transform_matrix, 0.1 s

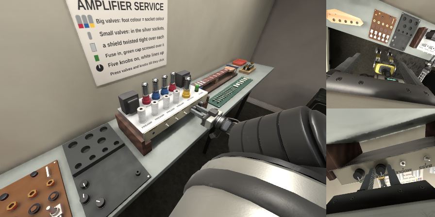R 320 -565 88, 100 -9 -1, 9 100 1, 34. L 373 155 578, 0 0 -100, 0 -100 0, 110. Base. Head -48 38. Camera 98 -64 498, 53 -59 -61, -74 -67 0
right matrix: -0.006 0.092 0.996 0.320 0.011 0.996 -0.092 -0.565 -1.000 0.011 -0.007 0.088; gripper: 0.034
left matrix: 1.000 0.002 0.002 0.373 0.002 -1.000 -0.002 0.155 0.002 0.002 -1.000 0.578; gripper: 0.110
base: 0.000 0.000 0.000
head: -0.837 0.661

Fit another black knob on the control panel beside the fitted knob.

right matrix: -0.010 0.093 0.996 0.320 0.011 0.996 -0.093 -0.564 -1.000 0.010 -0.011 0.088; gripper: 0.039
